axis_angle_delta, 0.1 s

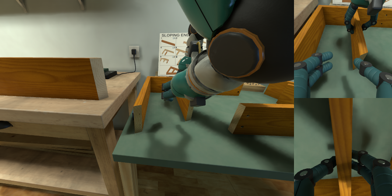R 632 -172 77, 14 3 -99, 10 99 4, 15, tips 0 -16 144, 12 17 146, -12 17 146. L 469 -102 118, 82 -9 -56, -11 -99 -1, 40, tips 0 29 146, 12 -27 146, -12 -28 147. Base. Head 0 25. Camera 198 0 235, 91 0 -42, 0 -100 0

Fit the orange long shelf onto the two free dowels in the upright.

right position: -0.5 0.1 0.4; rotation: 0.68 -0.73 0.02 0.2; gripper: 0.0; thumb: 0.0 3.0 -1.7; index: 0.0 -2.9 -1.5; middle: 0.0 -2.9 -1.5
left position: 0.1 0.0 0.0; gripper: 4.0; thumb: 0.0 -0.1 0.0; index: 0.0 0.0 0.0; middle: 0.0 0.0 0.0
base: 0.0 0.0 0.0
